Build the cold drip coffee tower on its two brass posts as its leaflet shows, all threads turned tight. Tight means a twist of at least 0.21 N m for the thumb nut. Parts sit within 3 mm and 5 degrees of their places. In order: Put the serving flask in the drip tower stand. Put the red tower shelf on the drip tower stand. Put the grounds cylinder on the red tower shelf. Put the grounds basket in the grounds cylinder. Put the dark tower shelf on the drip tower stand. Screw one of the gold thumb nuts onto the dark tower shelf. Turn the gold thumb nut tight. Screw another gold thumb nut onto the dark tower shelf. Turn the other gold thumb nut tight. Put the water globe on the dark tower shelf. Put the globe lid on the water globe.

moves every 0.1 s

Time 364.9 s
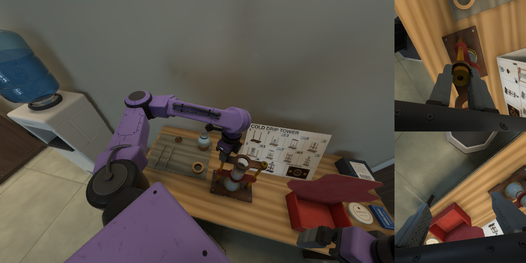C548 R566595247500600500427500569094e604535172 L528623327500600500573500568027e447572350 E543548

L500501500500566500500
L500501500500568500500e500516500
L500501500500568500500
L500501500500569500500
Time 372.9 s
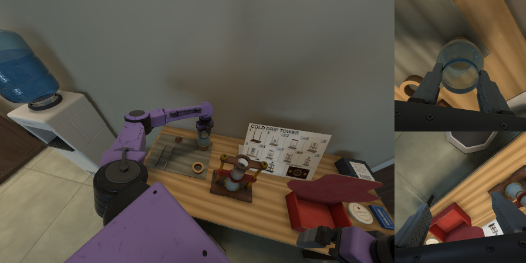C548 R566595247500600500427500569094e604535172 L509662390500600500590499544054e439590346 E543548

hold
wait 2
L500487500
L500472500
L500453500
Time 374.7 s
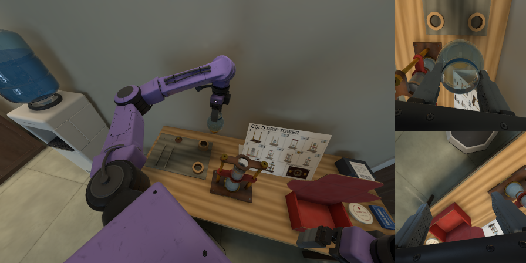C548 R566595246500600500427500569094e604535172 L522600368500600500534500594054e441566349 E543548

L530465446500461500500e522472500
L531470444500462500500e525472499
L532473443499462500500e526470497
L532477442499464500500
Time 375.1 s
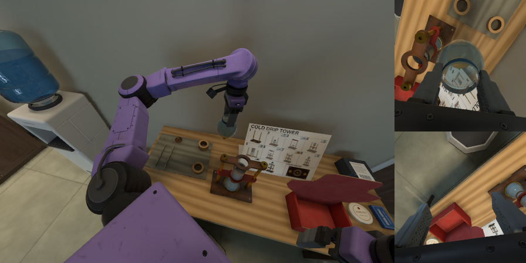C548 R566595246500600500427500569094e604535172 L532591350500600500492500600054e449557348 E543548

L533480442499466500500
L533484441500469500500e533470491
L532489442500472500500e534475490
L528497449500478500500e531482491
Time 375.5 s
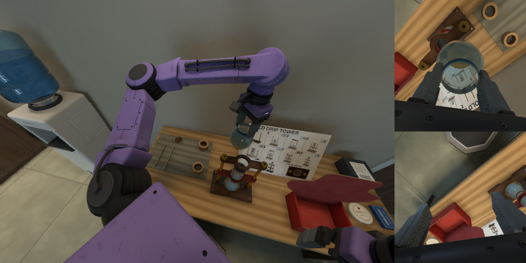C548 R566595247500600500427500569094e604535172 L542586331500600500458500591054e460547346 E543548

L523505459500483499500e525487492
L514514474e516497497
L507518487
L502515495
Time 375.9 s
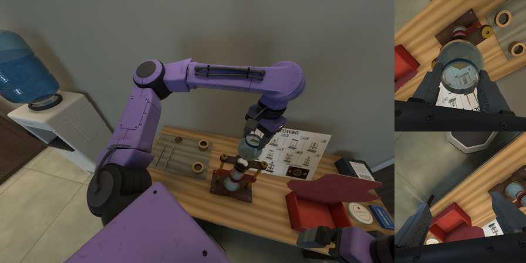C548 R566595247500600500427500569094e604535172 L547591322500600500448500585054e466544344 E543548

hold
hold
hold
hold
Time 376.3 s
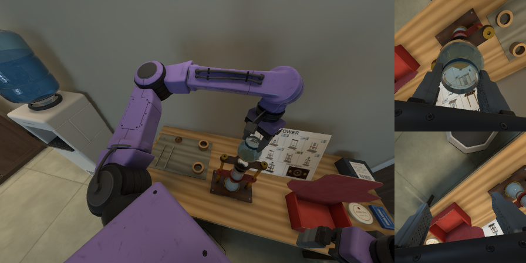C548 R566595247500600500427500569094e604535172 L547592322500600500448500585054e466545344 E543548

L500508500
L500517500
L500525500
L500526500
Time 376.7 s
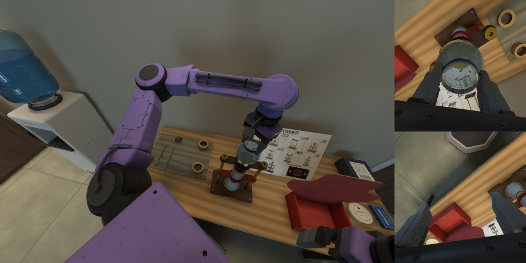C548 R566595246500600500427500569094e604535172 L547598322500600500448500585054e466547345 E543548

L500522500e501513504
L500517499
L500512499
L500508499
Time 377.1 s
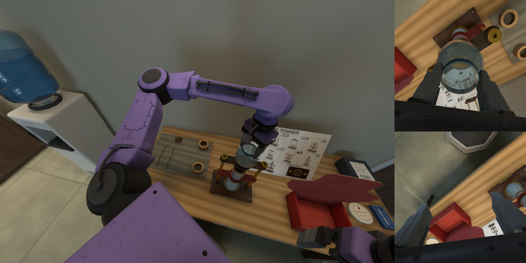C548 R566595246500600500427500569094e604535172 L547603322500600500448500585054e467551346 E543548

L500505500
hold
hold
hold
hold
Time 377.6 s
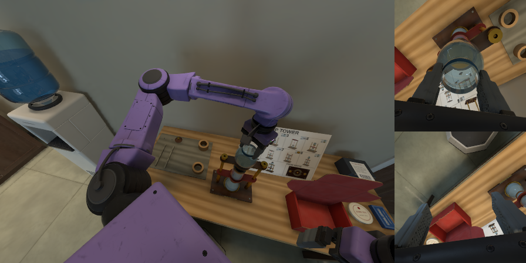C548 R566595247500600500427500569094e604535172 L547604322500600500448500585054e467551347 E543548

L500501500499500500516
hold
hold
hold
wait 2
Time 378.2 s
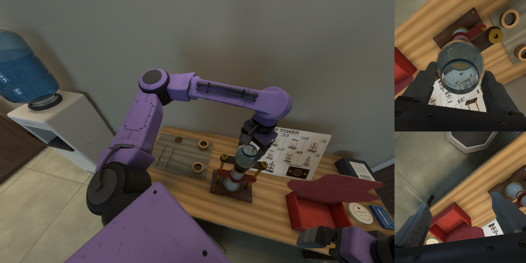C548 R566595247500600500427500569094e604535172 L547604322500600499448501585070e467551347 E543548

L500487500
L499474501
L496465506e494485496
L490467512e488488497
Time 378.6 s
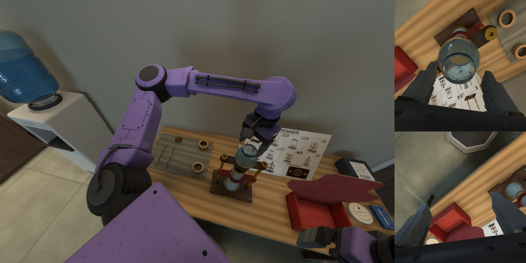C548 R566595247500600500427500569094e604535172 L547597323500600499448501585070e466548346 E543548

L480477526500499500500e477497501
L469488539e465505504
L461501549e457514506
L456510553500499500500e453519505
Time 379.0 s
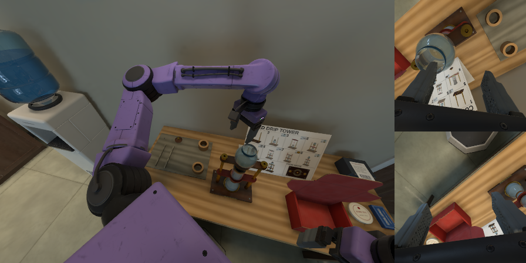C548 R566595247500600500427500569094e604535172 L539592333501600499447501585070e456549347 E543548

L454517552e454523503
L453521551500499501500e454524500
L454524549501499501500e455523497
L454526549501498501488e459523495
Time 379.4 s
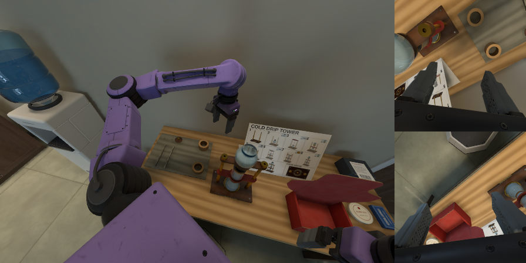C548 R566595247500600500427500569094e604535172 L524598350501600499446501584070e441556347 E543548

L454528548e461523493
L453530547
L453531546500499500500
L453533545500498500488
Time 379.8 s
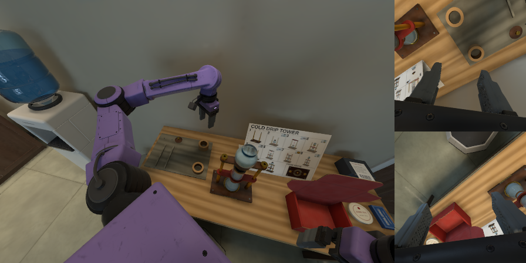C548 R566595246500600500427500569094e604535172 L507609368501600499445501583046e428564344 E543548

L454534543
L454536542501498501488
L454538541
L455540540
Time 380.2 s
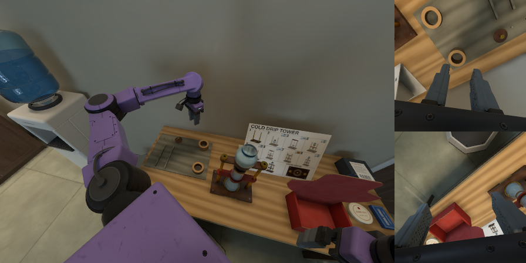C548 R566595247500600500427500569094e604535172 L494620380500600499443501582034e420568341 E543548

L456543538501499500500
L457545536501498500500
L459548534
L461550532
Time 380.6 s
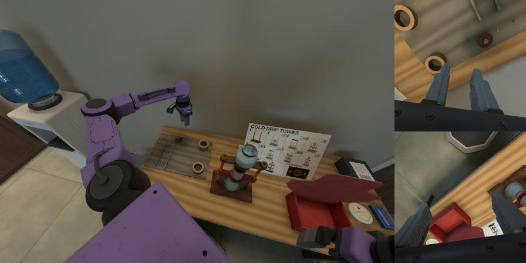C548 R566595247500600500427500569094e604535172 L478636394500600499442501581034e416571339 E543548

L463554530500499500500
L466557527
L471561523501498500500e511512506
L476564519e514515508
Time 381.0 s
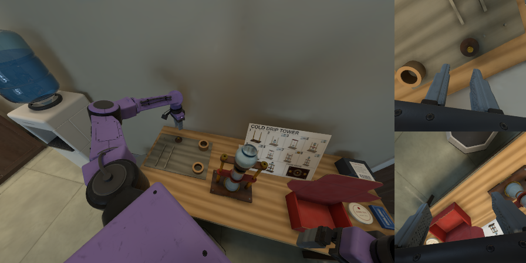C548 R566595246500600500427500569094e604535172 L467655402500600499441501581034e418574340 E543548

L482565514e517517509
L488564510e520518509
L494555505
L498543502
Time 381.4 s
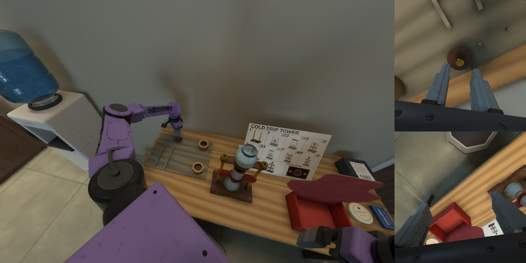C548 R566595247500600500427500569094e604535172 L463673406500600499440501580034e424580343 E543548

L501525500
L501512500
hold
hold
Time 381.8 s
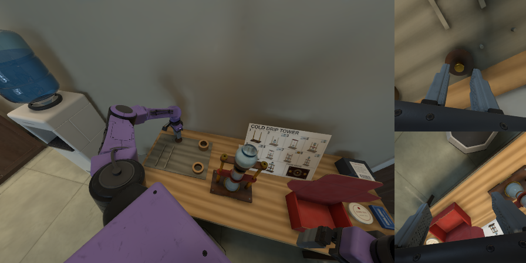C548 R566595247500600500427500569094e604535172 L463680406500600500440500580034e427582344 E543548

hold
L502509499
L502518499
L502525499
L501524500
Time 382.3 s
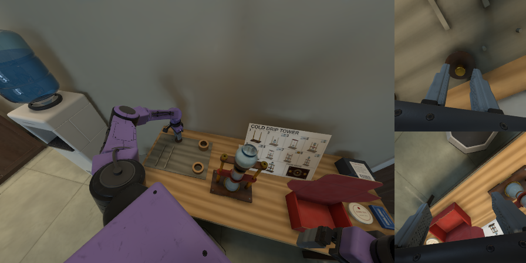C548 R566595247500600500427500569094e604535172 L463683406500600500440500580034e429584344 E543548

L500517500
hold
hold
hold
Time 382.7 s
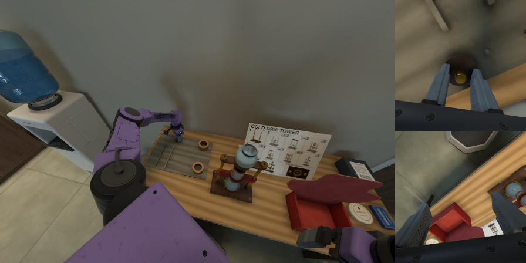C548 R566595246500600500427500569094e604535172 L463689405500600500440500580034e431586345 E543548

hold
hold
L501500500500500500477
hold
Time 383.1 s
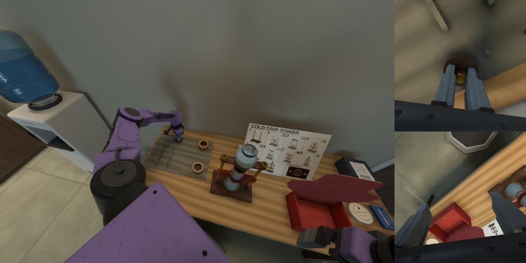C548 R566595247500600500427500569094e604535172 L464689406500600500440500580016e431586345 E543548

hold
L500500500
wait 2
L500486500
L500470500
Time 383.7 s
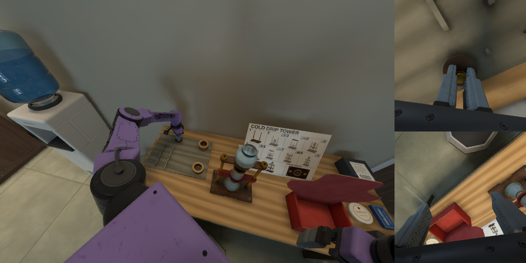C548 R566595246500600500427500569094e604535172 L464687406500600500440500580016e431585345 E543548

L502449498
L504437496
L508430493
L511428491
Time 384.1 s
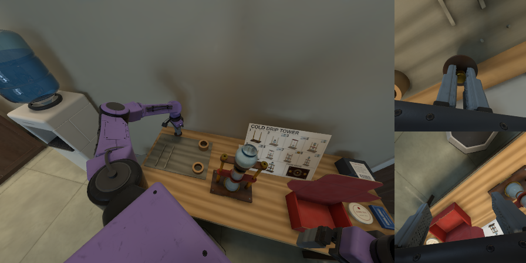C548 R566595247500600500427500569094e604535172 L465667405500600501440500580016e423578342 E543548

L516429487
L520431484
L526434480
L529436476
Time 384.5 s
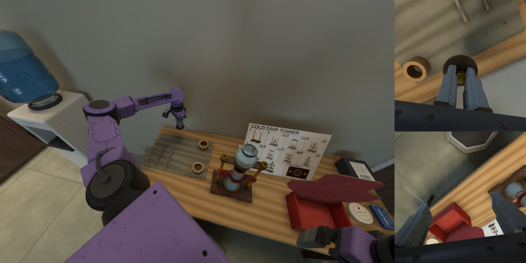C548 R566595247500600500427500569094e604535172 L472645399500600501440500580016e416573338 E543548

L534439472
L537443469e502494502
L541447465e506495505
L542451463
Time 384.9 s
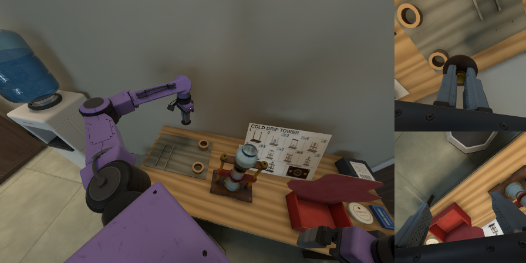C548 R566595247500600500427500569094e604535172 L484626389500600501440500580016e416570338 E543548

L544454460
L546457458
L548461456
L548463455
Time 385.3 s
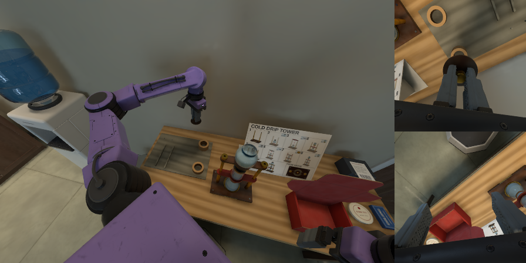C548 R566595247500600500427500569094e604535172 L498612376500600501440499580016e421567341 E543548

L548466453
L548467452499501500500e532482512
L548469451e535481511
L548471451e539480510
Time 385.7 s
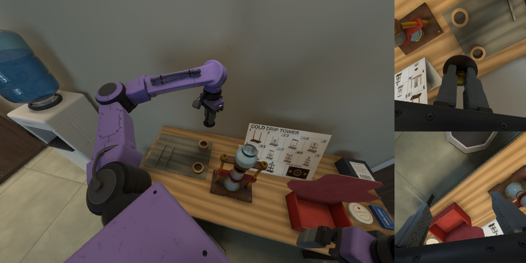C548 R566595247500600500427500569094e604535172 L514601360500600500441500580016e431561345 E543548

L548472450e541476507
L548473449e544475505
L548474448e546472501
L547476447e548473498
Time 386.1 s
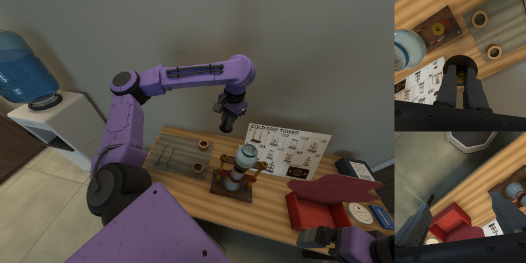C548 R566595247500600500427500569094e604535172 L530593343500600500441500581016e445553347 E543548

L546477447e549474495
L545479448e548476492
L539485454e543480491
L531492462e534485491
